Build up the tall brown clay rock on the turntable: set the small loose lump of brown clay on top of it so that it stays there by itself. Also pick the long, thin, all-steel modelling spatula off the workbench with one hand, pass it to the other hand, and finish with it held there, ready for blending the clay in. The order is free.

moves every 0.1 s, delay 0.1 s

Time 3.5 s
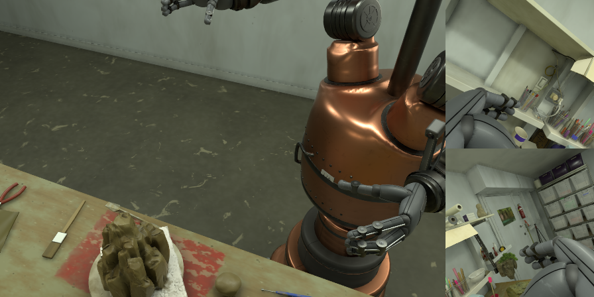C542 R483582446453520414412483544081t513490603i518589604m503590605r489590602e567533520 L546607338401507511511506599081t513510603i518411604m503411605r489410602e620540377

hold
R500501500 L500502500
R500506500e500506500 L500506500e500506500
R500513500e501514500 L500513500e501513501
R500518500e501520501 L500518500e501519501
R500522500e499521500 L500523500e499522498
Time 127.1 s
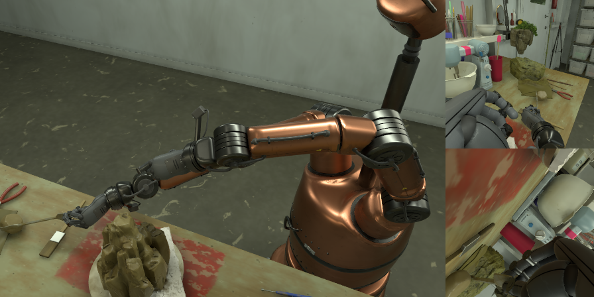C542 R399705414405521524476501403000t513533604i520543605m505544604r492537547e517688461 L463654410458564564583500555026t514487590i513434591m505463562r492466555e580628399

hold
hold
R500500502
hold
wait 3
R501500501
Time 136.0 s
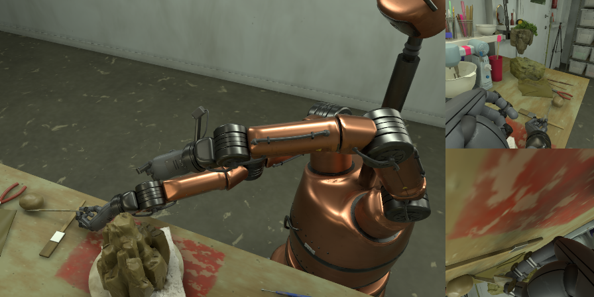C542 R403711423412507548461548422000t511534604i519543605m508545605r492537547e520694455 L463654410458564564583500555026t514487590i513434591m505463562r492466555e581627399

hold
hold
Rt507531482i497487493m496487493
hold
hold
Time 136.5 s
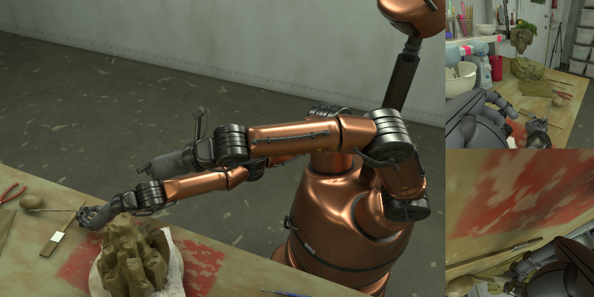C542 R403711423412507548461548422000t512534604i522542605m508545605r492537547e520694454 L463654410458564564583500555026t514487590i513434591m505463562r492466555e581627399

R500497502499495498500i494486492m496486492
R500498503498490496500
R501501503497488495500
R498501501497487494500t508532481i497487494
R494497500497489496500
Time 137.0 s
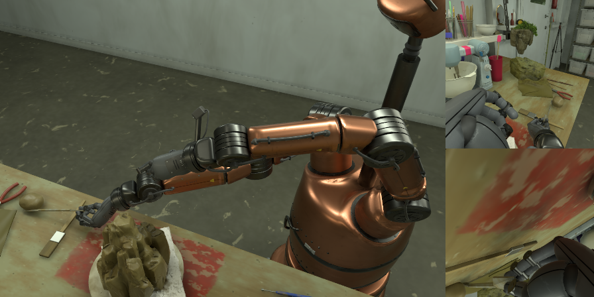C542 R402712423407516532479547414000t511534604i518543605m506545605r492537547e523687452 L463654410458564564583500555026t514487590i513434591m505463562r492466555e581627399

R492495500498497499500i499488495m498485492
R495500500501504501500
R499504501504508504500t507530482i500485493
R501503503505510506500i494482490
R502501505505511507500
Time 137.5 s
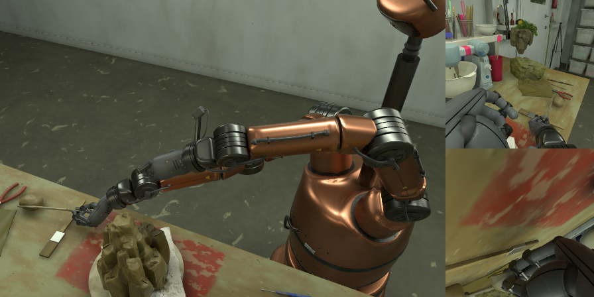C542 R400711424408511538472548417000t515535604i518545606m505543605r492537547e519692456 L463654410458564564583500555026t514487590i513434591m505463562r492466555e581627399

R501500507504509506500t504530482i498484492m499488492
R501499507501507503500
R502499505500505501500
R502500505500504501500t501530483i494482491
R502500504500504500500i493481490m500488493
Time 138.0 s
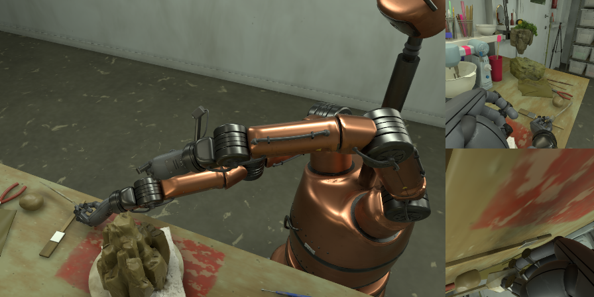C542 R401711428413505549459549423000t517536604i523545606m504542604r492537547e520695455 L463654410458564564583500555026t514487590i513434591m505463562r492466555e581627399

R502500504500504500500t499524488i493483492m500491495r500500499
R501499504500503500500t497520490i496485493m500493496
R501499502m500495497
Ri494484492m499496497
Rt501516492i493491496m500495497
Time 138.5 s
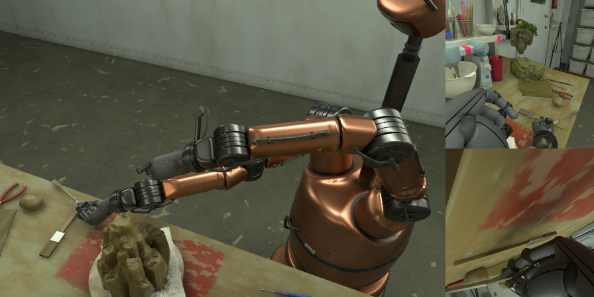C542 R402711429415505553456549425000t513541602i523542604m505539602r492536546e520695455 L463654410458564564583500555026t514487590i513434591m505463562r492466555e581627399

hold
Rt502515492i495489496
Rt502517491i496485494m499494497
hold
Rt502518491
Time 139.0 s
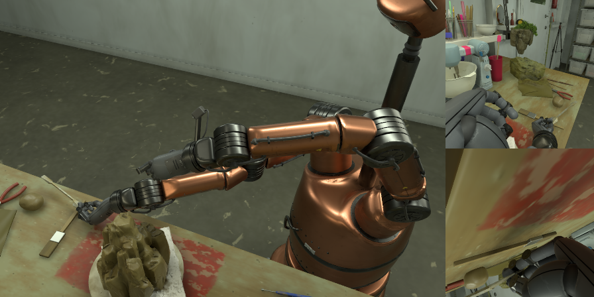C542 R402711429415505553456549425000t512542602i522543605m504539602r492536546e520695455 L463654410458564564583500555026t514487590i513434591m505463562r492466555e581627399

Rt503517490m500494496
R501492499500497500500t504517490e506500490
R504489501500493500500t503518490i494487494m500493496e519496475
R508490504500491500500t502519489e525484471
R510493506501491500500i492485493m498492496e521475478
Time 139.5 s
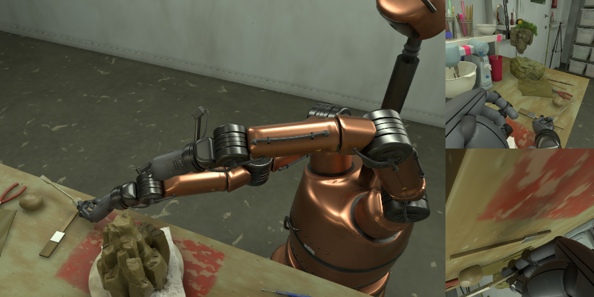C542 R403708429411506546462548421000t514543602i523545606m505539602r492536546e526692447 L463654410458564564583500555026t514487590i513434591m505463562r492466555e581628399

R510497505501491500500t502520488i493484493
R510496505501491500500t502520487m499492495
R510497505501490500500t503519488
R511496505501489500500t505519488i495482492e510491493
R514497506501486500500i497481491m500497499e509494493
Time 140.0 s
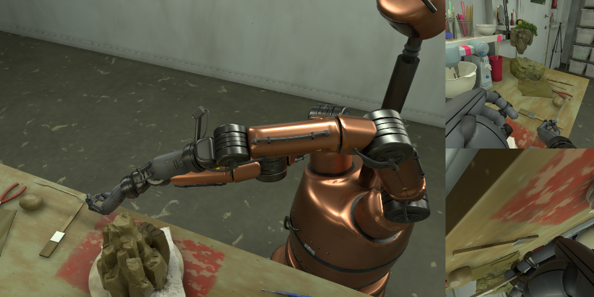C542 R408707432405506529477549416000t511545600i519546606m504533598r492536546e533682441 L463654410458564564583500555026t514487590i513434591m505463562r492466555e580628399

R518498507500483500500
R520498507500482501500
R520497507500482501500
R521499507500481500500
R522500506500481500500
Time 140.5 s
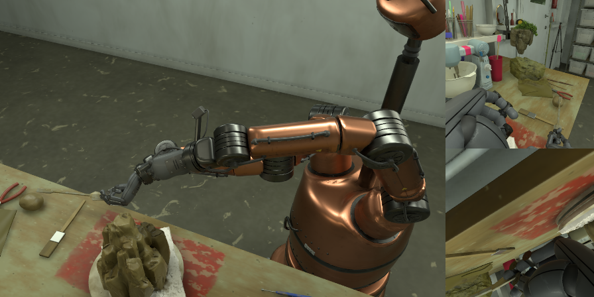C542 R419706434400505496506549413000t511545600i520544606m504533599r492536546e536679440 L463654410458564564583500555026t514487590i513434591m505463562r492466555e580628399

R522499506500482500500e496497504
R521500506500482500500
R520501506500482500500
R520501506500481500500
R519502505500481500500
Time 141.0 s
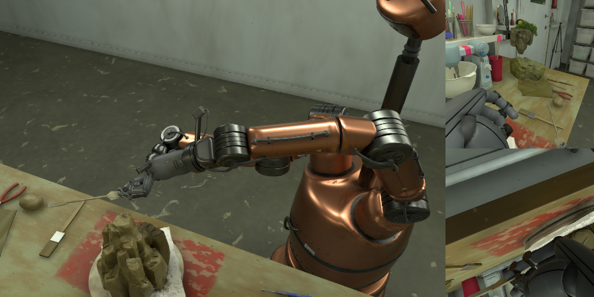C542 R430706436407505463535549420000t511545600i520544606m504533599r492536546e533677443 L463654410458564564583500555026t514487590i513434591m505463562r492466555e580628399

R519505505500482500500
R519506504500482500500
R519507503500481499500e487500514
R518508504500481500500e486497517
R516510504499483500500e488497516
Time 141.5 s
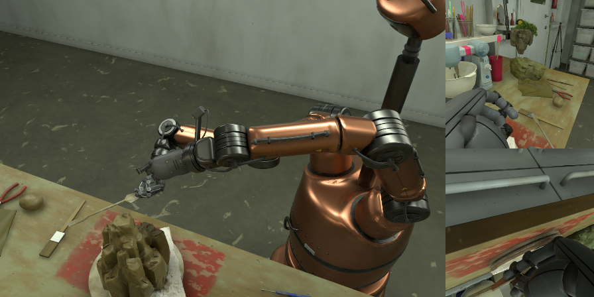C542 R441710438425506434560549437000t511545600i520544606m504533599r492536546e526676450 L463654410457564564583500555026t514487590i513434591m505463562r492466555e581628399

R510517502500490500500e491501511
R504523500500497500500e495502506
R501521499e496501505
R500515500e497501504
R500510500e497501503
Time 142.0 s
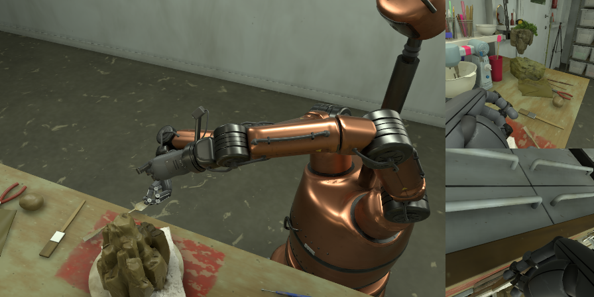C542 R444720438431505428565549442000t511545600i520544606m504533599r492536546e523677454 L463654410458564564583500555026t514487590i513434591m505463562r492466555e581628399

R500507500e498499503
hold
hold
hold
hold
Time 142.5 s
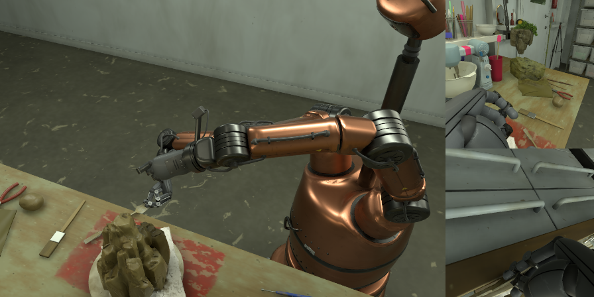C542 R444722438431506428565549442000t511545600i520544606m504533599r492536546e523677455 L463654410458564564583500555026t514487590i513434591m505463562r492466555e581628399

R500501500t505514492i497487494m500501501r500499501
R500503500t503494501i500502499m500515505r500499504
Rt502477504i500518501m500525506r500497506
Rt501471504i498522501m501529506r500497506
Rt500468504i497519499r500499506
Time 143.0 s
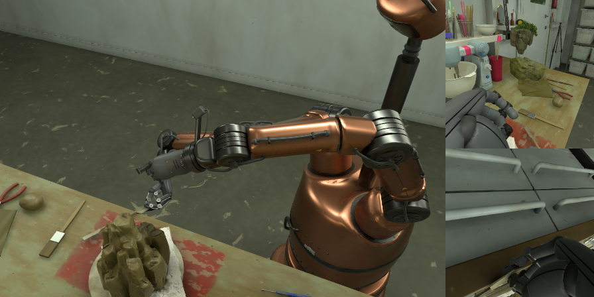C542 R444723438431506428565549442012t513530603i522557606m504552604r492534552e523677455 L463654410458564564583500555026t514487590i513434591m505463562r492466555e580628399

Rt499480501m501514501
Rt499491500i499505499
Rm500504500
hold
hold
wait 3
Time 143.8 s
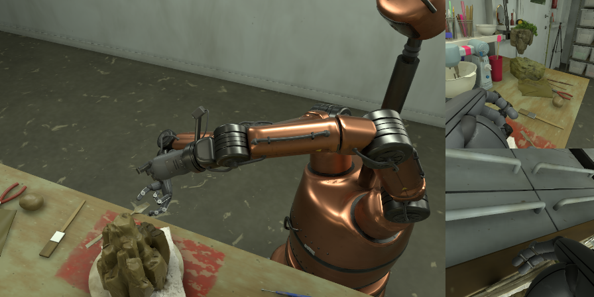C542 R444722438431506428565549442043t512512604i520567605m505566605r492534555e523677455 L463654410458564564583500555026t514487590i513434591m505463562r492466555e580628399

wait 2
R502500502495500495500e494495510
R503501505489500489500
R502502506487500487500e488494523
R502502506487500487500e488494525
R502501505487500488500e489495525
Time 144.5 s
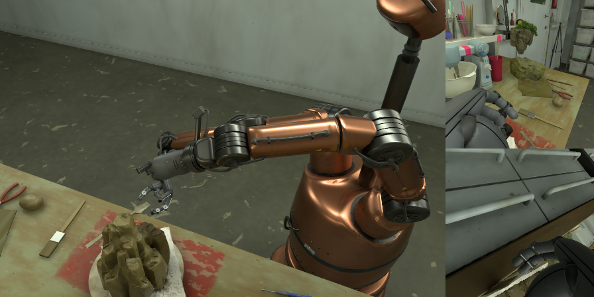C542 R445723440432505427571526435043t512512604i520567605m505567605r492534555e518675464 L463654410458564564583500555026t514487590i513434591m505463562r492466555e581628399

R503501505487500488500e489498524
R502500504486500487500e490500523
R501500501487500487500e491501522
R500499500487500487500e492502522
R500500500487500487500e492504521
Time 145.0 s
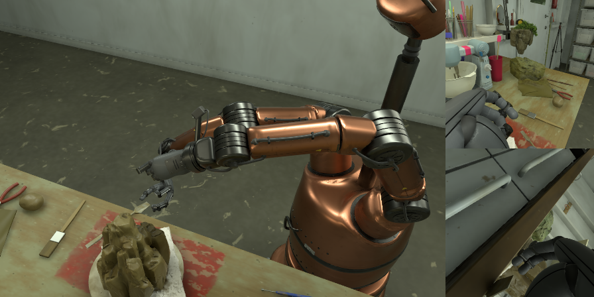C542 R445724441432503426573491433043t512512604i520567605m505567605r492534555e513674476 L463654410458564564583500555026t514487590i513434591m505463562r492466555e581628399

R500499501487500488500e493505519
R500499501487500488500e494505519
R500500500487500487500e494507519
R500499500487500487500e495506518
R500499500487500487500
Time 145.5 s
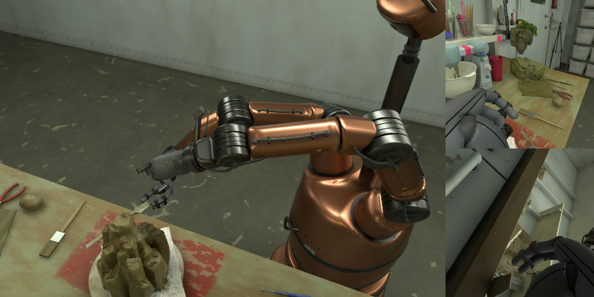C542 R445724441433501426567458439043t512512604i520567605m505567605r492534555e509677487 L463654410458564564583500555026t514487590i513434591m505463562r492466555e581628399

R500499500487500487500
R501501500487501487500
R501500501487501488500e496509510
R500500501487500488500e497508514
R500500500487500487500
